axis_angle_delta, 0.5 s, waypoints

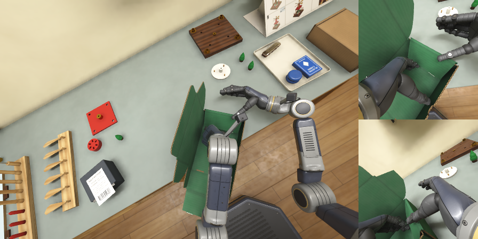R 650 -162 889, 21 95 -23, 98 -20 6, 96, tips 14 -10 124, 21 105 125, 4 106 125, -13 107 122, -28 104 102. L 556 -79 840, -22 -38 -90, -92 -23 33, 96, tips 15 11 123, 22 -98 126, 5 -106 125, -10 -105 121, -28 -104 102. Base. Camera 446 51 1484, 39 -2 -92, -47 -87 -18

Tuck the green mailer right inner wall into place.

right position: 0.2 -1.5 -3.6; rotation: 0.54 -0.21 -0.81 0.1; thumb: 0.2 -0.3 -0.1; index: 0.0 0.1 0.0; middle: 0.0 0.0 0.0; ring: 0.0 0.0 0.0; little: 0.0 0.0 0.0
left position: -0.2 -0.1 -0.8; rotation: -0.50 0.80 -0.33 1.8; thumb: 0.0 0.2 -0.1; index: 0.1 -0.1 0.0; middle: -0.1 0.0 0.1; ring: -0.4 -0.9 -0.2
base: 0.0 0.0 0.0
